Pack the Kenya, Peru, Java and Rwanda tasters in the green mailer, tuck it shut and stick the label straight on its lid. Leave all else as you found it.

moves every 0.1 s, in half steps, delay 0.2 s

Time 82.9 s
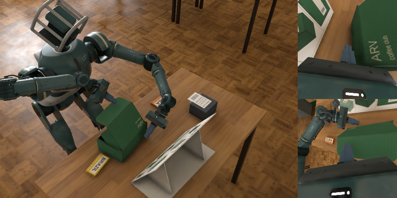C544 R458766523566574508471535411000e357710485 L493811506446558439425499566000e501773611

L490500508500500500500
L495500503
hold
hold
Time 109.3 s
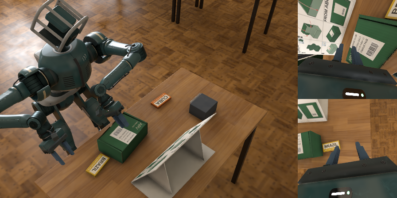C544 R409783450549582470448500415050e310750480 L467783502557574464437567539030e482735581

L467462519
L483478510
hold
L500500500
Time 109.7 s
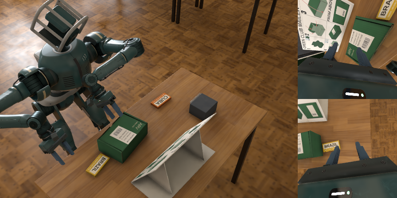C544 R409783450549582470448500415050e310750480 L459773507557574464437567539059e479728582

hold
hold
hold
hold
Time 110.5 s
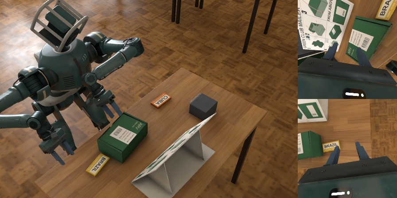C544 R409783450549582470448500415050e310750480 L459773507557574465437567539059e479727582

done
